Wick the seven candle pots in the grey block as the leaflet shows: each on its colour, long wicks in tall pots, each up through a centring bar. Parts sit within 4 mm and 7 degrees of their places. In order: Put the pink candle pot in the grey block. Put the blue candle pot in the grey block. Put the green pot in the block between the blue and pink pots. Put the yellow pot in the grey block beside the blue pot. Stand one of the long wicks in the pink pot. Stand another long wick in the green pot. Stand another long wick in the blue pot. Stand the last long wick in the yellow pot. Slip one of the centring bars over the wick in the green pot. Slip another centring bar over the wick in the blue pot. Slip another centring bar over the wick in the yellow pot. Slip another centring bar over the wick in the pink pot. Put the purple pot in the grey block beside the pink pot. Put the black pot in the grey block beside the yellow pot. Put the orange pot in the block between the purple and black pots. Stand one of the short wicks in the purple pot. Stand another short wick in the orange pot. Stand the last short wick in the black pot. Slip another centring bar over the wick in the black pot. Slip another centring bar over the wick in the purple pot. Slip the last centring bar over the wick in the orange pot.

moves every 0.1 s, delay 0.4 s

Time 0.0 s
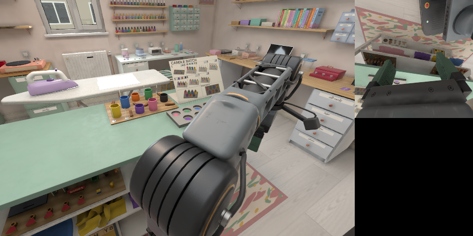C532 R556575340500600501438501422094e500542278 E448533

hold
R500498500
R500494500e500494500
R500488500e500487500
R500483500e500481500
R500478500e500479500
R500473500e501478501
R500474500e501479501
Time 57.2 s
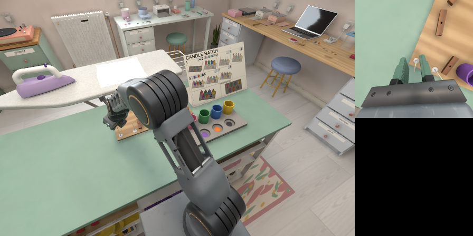C548 R423648374461588526554500584028e489554312 E474548

hold
hold
hold
hold
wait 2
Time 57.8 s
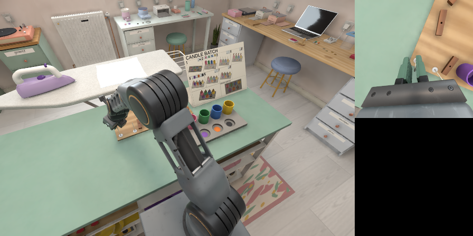C548 R423648374461588526554500584004e489554312 E474548

hold
R500488500
R501475500
R507462501
R515457503
R529463505499501500500
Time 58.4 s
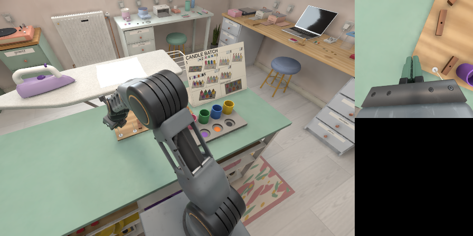C548 R423648374461588526554500584002e489554311 E474548

R541474507
R548486509500501500500
R551493509
R552496509500501500500
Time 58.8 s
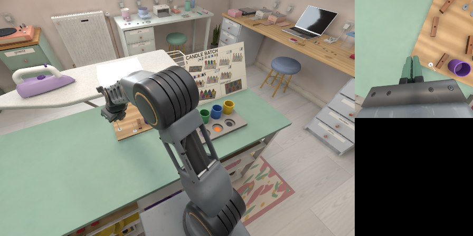C548 R427632375460588526554500584002e497547305 E474548

R552496509500502500500
R552496508
R552496508500501499500
R552496509499501499500
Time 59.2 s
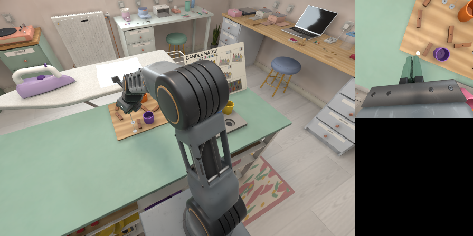C548 R448626378460588526555500583002e508542301 E474548

R553496510
R553496509500501500500
R552496509500502500500
R552496509
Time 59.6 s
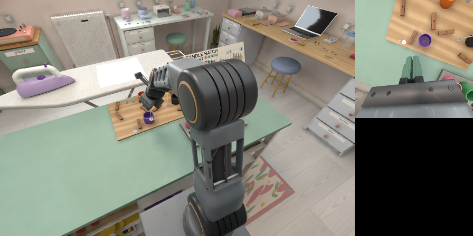C548 R473624382461588527557500582002e515540298 E474548

R552497510500501499500
R550501509
R544507508500501499500
R528515505
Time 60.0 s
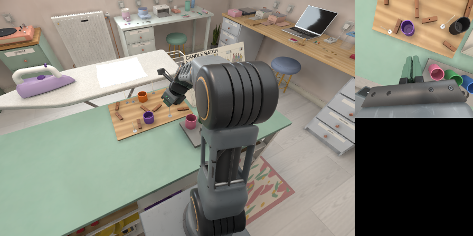C548 R496622386461588528558500581002e521540297 E474548

R512520502
R503514500
R501505500
hold
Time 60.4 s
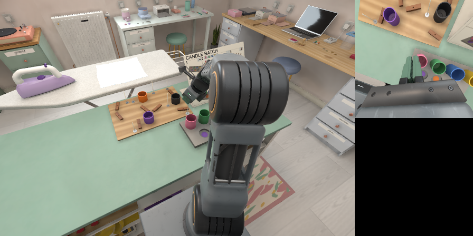C548 R513624389462588528559500581002e525541301 E474548

hold
hold
hold
hold
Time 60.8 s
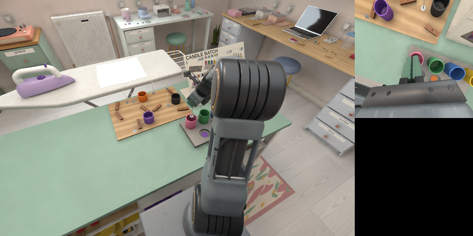C548 R514628389462588528559500580002e526541302 E474548

R499506500
R498513500
R498516500
R499518499
R500524499
R500530500
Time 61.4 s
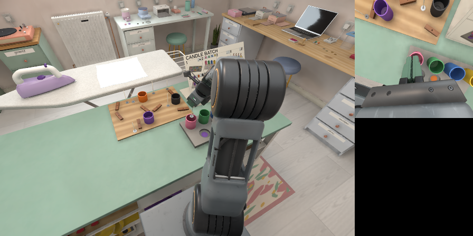C548 R514630389463588528559500580002e526542304 E474548

R500528500
R500522499
R500512499
R500506500
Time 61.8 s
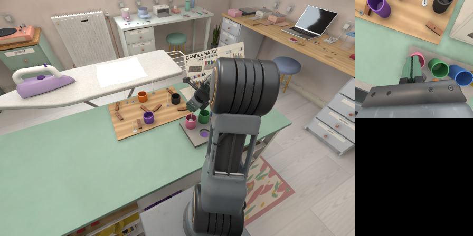C548 R514639389462588528559500580002e526544309 E474548

R500503500
R500503500
hold
hold
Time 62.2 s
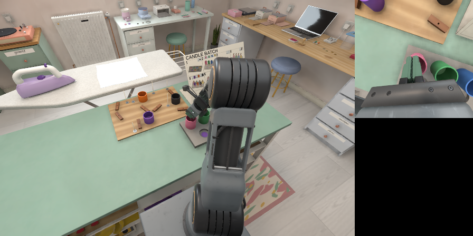C548 R514647389463588528559500580002e527546313 E474548

R500501500500500501520
hold
hold
hold
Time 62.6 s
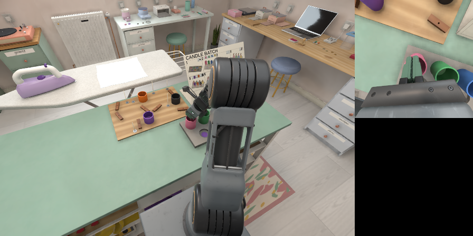C548 R514648389463588528559499580002e527546313 E474548

hold
R500500500
hold
hold
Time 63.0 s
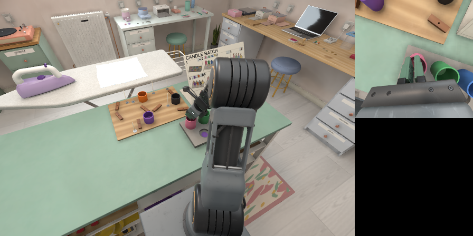C548 R514648389462588528559500580020e527546313 E474548

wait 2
R500490500
R499479502500501499506
R493469509
R486468518500502500500
R477479529500503500500
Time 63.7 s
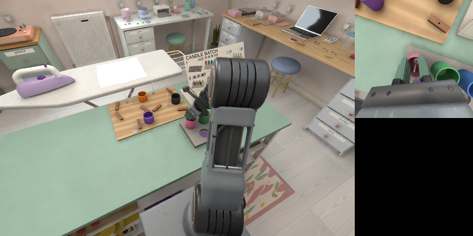C548 R514647389462588528559500581022e527546312 E474548

R471491537500504500500
R467498541500504500500
R467499542500505500500
R467500541500505500500
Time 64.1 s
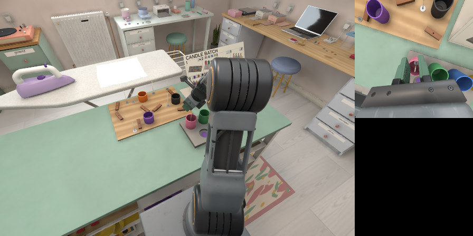C548 R508635396463588530562499579022e524545311 E474548

R467500541500505501500
R469502540501504501500
R471506537501504500500
R480513525501503500500
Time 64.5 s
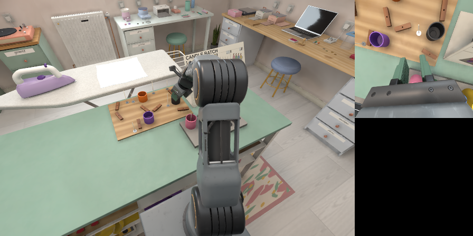C548 R492634416466589531568500574028e518553323 E474548

R490518512
R498513504
hold
hold
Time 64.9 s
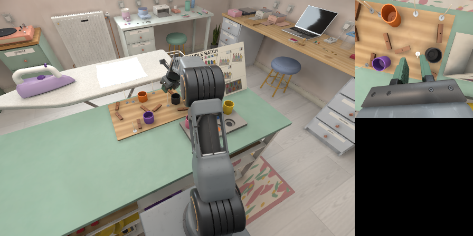C548 R482636428467589533571500570028e513564333 E474548

hold
R500500500
hold
hold
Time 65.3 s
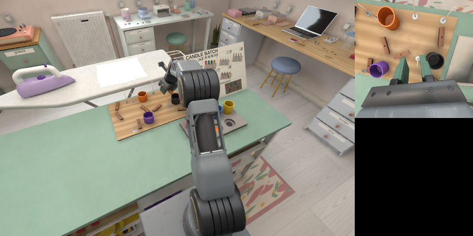C548 R482640429467588534571500570028e512565335 E474548

R501509502
R502517503
R502521503
R501518501
R500511500
hold
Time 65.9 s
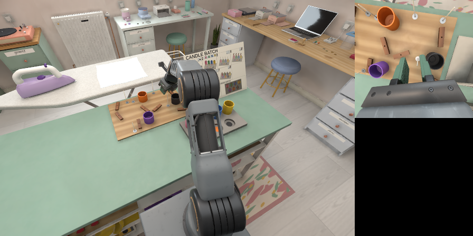C548 R482642430467588534571500570028e512567336 E474548

hold
R500500499
hold
R500500500
